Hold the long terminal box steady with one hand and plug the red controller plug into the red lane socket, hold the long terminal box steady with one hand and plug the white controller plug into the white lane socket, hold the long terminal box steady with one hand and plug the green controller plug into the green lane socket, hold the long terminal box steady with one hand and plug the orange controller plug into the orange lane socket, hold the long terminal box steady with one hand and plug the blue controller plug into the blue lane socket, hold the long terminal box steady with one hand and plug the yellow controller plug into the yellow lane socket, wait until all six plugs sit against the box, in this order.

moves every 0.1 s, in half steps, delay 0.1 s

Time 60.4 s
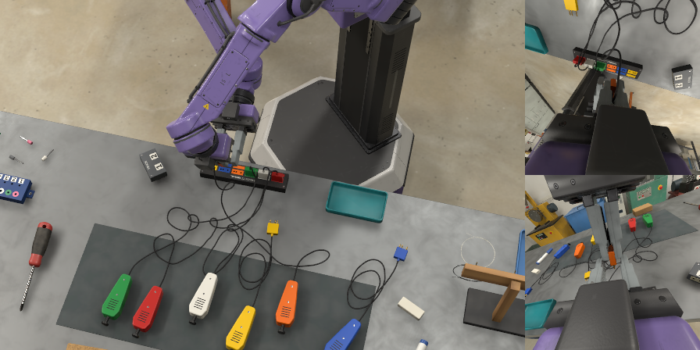C561 R468912490480522405404515524030e445872614 L468908490522594525404516524009e508814527

R500498506 L500496500
R502496514 L500488500
R502492533500500497500 L505484509500504503500
R501488552500502494500 L514484522501514504500e508474525
R490490567502508475493 L524494537499536508500
R476494573504518444500e453512565 L531506542499566514500
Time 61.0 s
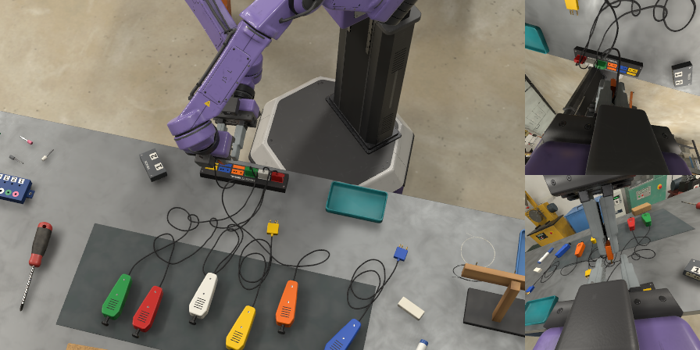C561 R469912494480523405404516524030e442871617 L468906491521595525405514526009e509812528

R461506568505526414488 L531520542497590521500
R448524556506532394500 L528532539498606525500
R445544534505536384489 L525540534500614527500
R451560514507538380500e500566543 L519548528498618528500
R463568497507536383500e514568525 L514550522498618528500
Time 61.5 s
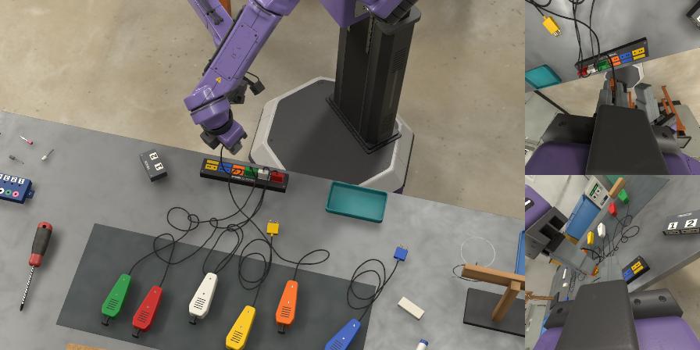C561 R461914507481537409434563540000e434876630 L474911499518598511436503576009e514804535

R477566486506534391500e523564512 L507550515498618528500
R486556483503526415500 L504540510498606525500
R495540485502516448500 L500530506499586520500
R498524491502508475500 L497518503499558514500
L498508501499532508500
